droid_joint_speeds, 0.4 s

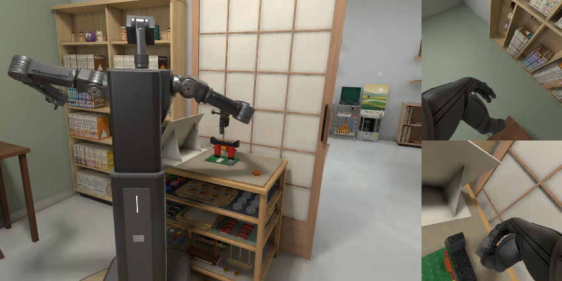R joints 8 65 -12 104 54 -63 22, 489 -417 188, -8 0 -100, 100 -4 -8, 26, tips 12 20 104, 20 59 105, 5 59 105, -8 35 47, -18 35 43. L joints 39 108 -69 118 -14 -54 123, 440 600 346, 54 45 -71, -54 -45 -71, 41, tips 13 -12 104, 20 -66 105, 5 -66 105, -8 -33 55, -18 -33 50. Torso joints 770. Base. Camera -1232 -242 578, 97 -6 -25, -5 -100 3

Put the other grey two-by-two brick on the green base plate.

[0.00, 0.24, -0.34, 0.75, -0.48, -0.45, 1.49, 0.85, 0.000, 0.000, 0.000, 0.000, 0.000, 0.000, 0.000, 0.000, 0.000, -0.002, 0.002, -0.002, 0.000, 0.000, 0.000, 0.00, -0.01, 0.00, 0.00, 0.00, 0.00, 0.00, 0.49, 0.000, 0.000, 0.000, 0.000, 0.000, 0.000, 0.000, 0.000, 0.000, 0.000, 0.000, 0.000, 0.000, 0.000, 0.000, 0.001, 0.000, 0.000, 0.000]
